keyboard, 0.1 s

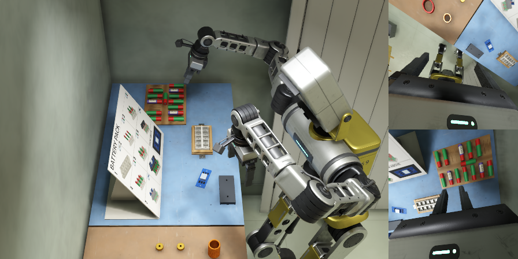R -23 1292 1614, -36 93 0, 0 0 100, 27. L 141 1149 1011, 0 100 0, -36 0 93, 110. Base. Camera 1484, 0 70 71, 100 0 0

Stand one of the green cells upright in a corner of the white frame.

R> a1 f17 w13 x1
